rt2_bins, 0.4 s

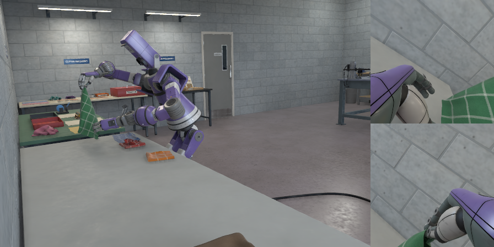R 546 -81 1162, 49 11 -87, 84 19 50, 0, tips 16 43 125, 22 51 126, 7 48 125, -13 47 122. L 497 76 935, 24 -92 -31, -97 -26 0, 62, tips 15 -8 124, 21 -85 126, 4 -85 125, -13 -86 122. Base. Camera 905 1916 1257, -47 -86 -18, -87 48 -5

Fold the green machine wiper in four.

0 126 125 130 131 124 166 255 128 128 128 128 128 128 128 128 128 128 128 128 128 128 128 128 128 128 90 128 128 128 128 128 128 128 128 128 128 128 128 128 128 128
